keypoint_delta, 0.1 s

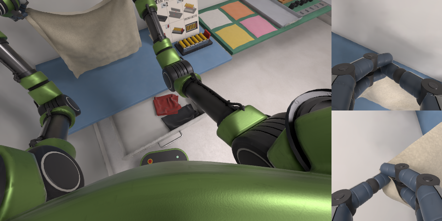R -181 302 806, -40 53 75, -7 80 -60, 0, tips 0 -3 141, 12 0 144, -12 2 146. L -600 302 593, -40 55 74, 72 -31 62, 0, tips 0 1 140, 12 -1 143, -12 -6 145. Base. Head -9 66. Camera 1544, 0 91 41, 100 0 0

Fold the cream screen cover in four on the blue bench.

R495516508498494503498494504t500522486i500482489m500479487 L496515508499497503499497503t500482488i500514493m500520489 B500500500
